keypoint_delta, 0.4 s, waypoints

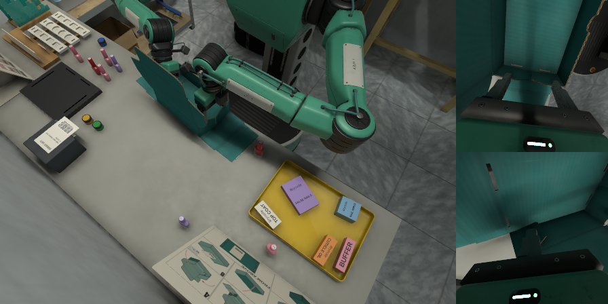R -220 705 586, -1 86 -51, 78 -31 -54, 0. L -48 676 497, 0 100 0, 68 0 73, 84. Base. Camera 752, -1 89 46, 100 1 0

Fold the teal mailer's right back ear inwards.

R511432511512521549517521540 L501511502503500502497499495 B500501500
